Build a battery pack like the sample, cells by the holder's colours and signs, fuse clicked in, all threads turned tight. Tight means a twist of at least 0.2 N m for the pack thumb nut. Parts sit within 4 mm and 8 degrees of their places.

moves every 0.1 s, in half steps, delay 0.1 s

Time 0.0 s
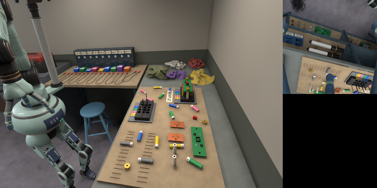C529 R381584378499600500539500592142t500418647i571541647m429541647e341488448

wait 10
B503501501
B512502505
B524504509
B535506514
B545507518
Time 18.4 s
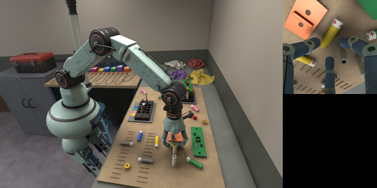C529 R525635376500600500495500400038t500473647i524513647m476513647e462527417

hold
R504522503
R507542501
R506538499
R502518499t500506500i494497500m505498500
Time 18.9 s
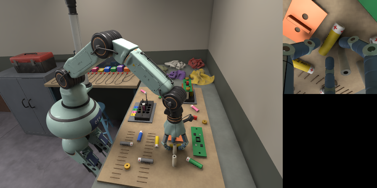C529 R526641376500600500495500400038t500473647i524513647m476513647e464530416

hold
Rt500506500m505498500
Rt500506500i494497499m505497500
Rt500501500i494497500m504497500
Ri499499499m505497499
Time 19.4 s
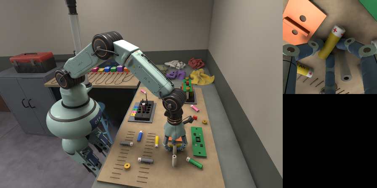C529 R526642376500600500495500400025t500479648i517510647m482511647e465531416

Rm505496499
Rm505496499
Rm505496500
hold
Rm506496499
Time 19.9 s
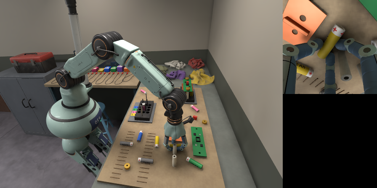C529 R526642376500600500495500400023t500478647i517510646m486509648e465531416

Rt500504499i498499500m504497498
Rt500507497i494496497m508495495
Rt500511495i490494495m511492493
Rt500511495
Ri494495497m508491495
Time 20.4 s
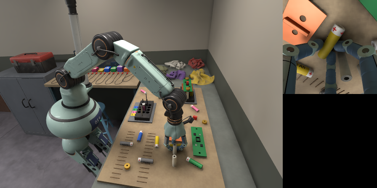C529 R526642376500600500495500400016t500479647i512509645m491509646e465531416

R500498500t500510496i497495498m506491495
R500488500m505490495
R498474505500502500500
R487460527500514500500
R473454554500530500500i498495498m504490496
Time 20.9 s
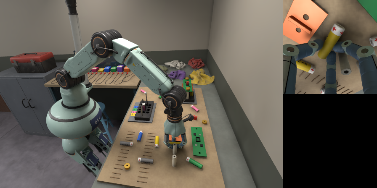C529 R525639377500600500493500400015t500479647i512508644m491508645e464530416

R457470584500540500500
R447494605500544500500
R445514605501544502500m503489496
R451526596503540501500
R466532566503530501500t500511495i499495499
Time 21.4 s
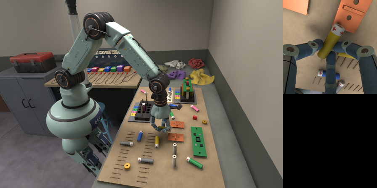C529 R513636402500600499457500410015t500479647i512508644m491508645e456513429

R481532538500518500500
R492526515500508500500
R497516504
R500508500
Rt500512495i500495499m503490497
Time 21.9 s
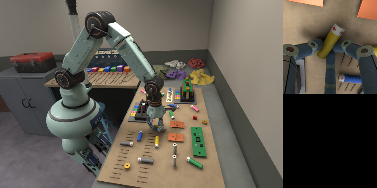C529 R509642409500600500446500416015t500478647i512507644m491507645e457513432

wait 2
Rt500506497i500497499m502495498
Rt500500499i499500500m500500499
Rt500498500i502501500m498501500
Rt500496500i504502500m496502500
Rt500492500i510505501m487506501
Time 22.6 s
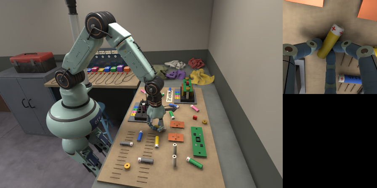C529 R509642409500600500447500415018t500476647i512508645m490508646e457513432

Ri510505502m486506501
Rt500499500i508504502m490505501
Ri505502501m495502500
R500494500
R500484500
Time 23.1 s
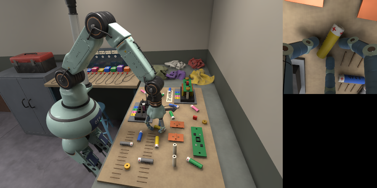C529 R509642409500600500447500415039t500471647i523513646m477514647e457513432

R498476501500484500500t500503499i498499499m502498499
R498472501500456500500t500506498i493496498m507496498
R500474500500430500500t500502500i499500500m501499500
R499482503498410501500t500504499i495497499m505497499
R497486504498400501500t500501501i500500501m500500501
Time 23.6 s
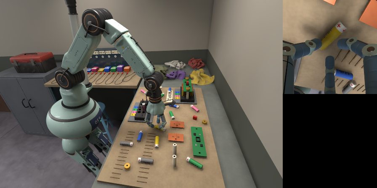C529 R509636409500600500474500403030t500476646i520511645m480512645e454510433

R496488506500400500500t500503499i497498499m503498499
R496490506500400500500t500499501i502501501m498501501
R496490509498398501500t500503499i496498499m504498499
R496496509498412501500t500499501i501501501m499501501
R496508506501438502500
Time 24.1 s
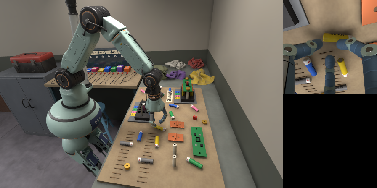C529 R508633411500600500564499423028t500477646i519511646m481511646e452507435

R497514504501464502500m498501501
R499514503500486500500
R501510502
R500506500
hold
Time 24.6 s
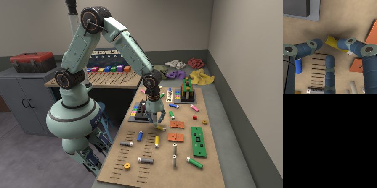C529 R508635412500600500584500446029t500477647i519511646m481511646e453508435

hold
hold
R495522507500498500500
R492544511500496500500t500505500i497498500m504498500
R495536507
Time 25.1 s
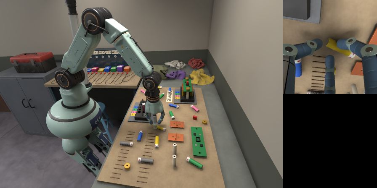C529 R507639413500600500585500447029t500477647i519511646m481511646e454509434

R497514504t500505500i496498500m504498500
R498502501t500502499i498499499m502499499
Rt500502499i497498499m503498499
Rt500502499
R502496499
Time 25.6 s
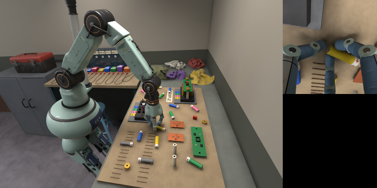C529 R506642414500600500585500448019t500483646i516509646m484509646e456511434

R505482497
R511466495t500501500
R517462489503500505500
R524466486508500512500
R530474480517500525500
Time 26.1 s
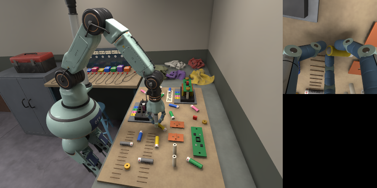C529 R509635412497600501585503448018t500485646i516508646m484508646e454510434

R534482479523500538500
R538490477524500539500t500498501i499500501m501500501
R538494477521500534500
R536500478512500521500i498501501
R534504479m502501500
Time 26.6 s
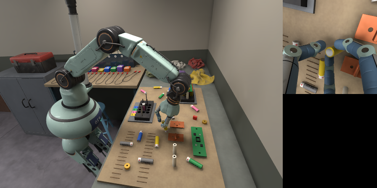C529 R518631407468593520579538451019t500483647i516508647m484508647e467528426

R521504488m502501499
R507502496
Ri497500499m502501499
hold
Rt500499500i498501499m502501499
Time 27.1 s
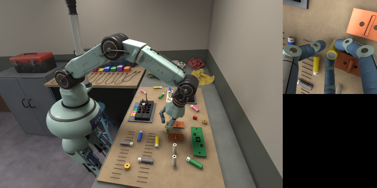C529 R521631404467592520578539452019t500483647i516509647m484509647e471535424

Rt500493500i504504499m496505499
R500498500i505505499m495505499
R500494500492500488500i506505499m494505499
R498492501481500471500t500501500i501500500m499500500
R494490505475500459500t500504499i496496499m503497499
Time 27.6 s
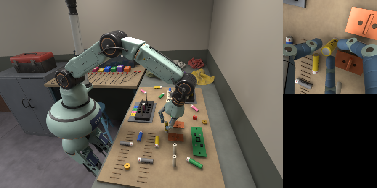C529 R522631404473595516581532450032t500476647i520513646m479514646e469532425

R494490505472500453500t500508498i491493497m508493498
R496494504479500466500t500505500i497497500m507495501
Ri498499501m501499501
R502500499498500496500t500502501i499500502m495503501
Rt500503500i498499501
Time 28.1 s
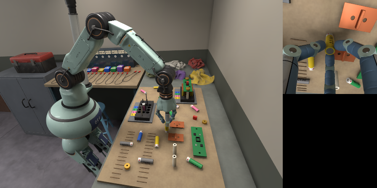C529 R521630405500600500585500448018t500483646i515509646m485509646e458514432

Rt500501499i499499499m503498499
Rt500504498i495497497m510494497
Rt500501500i498499500m503498500
Rt500499500i499500500m499501500
Rt500503499i495498498m503499498
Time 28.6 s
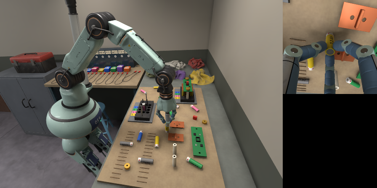C529 R522630405500600500585500448015t500485646i513507646m485509646e458514432

Rt500507496i490495494m509495495
Rt500505498i493496496m507496497
Rt500505498
hold
hold
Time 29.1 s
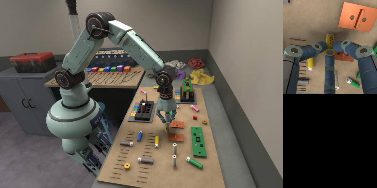C529 R522630405500600500585500448014t500486645i512507645m485508645e458514432

R498492501500502500500
R497482504500508500500
R487470520500530500500
R470462544501560502500
R456458564501584502500
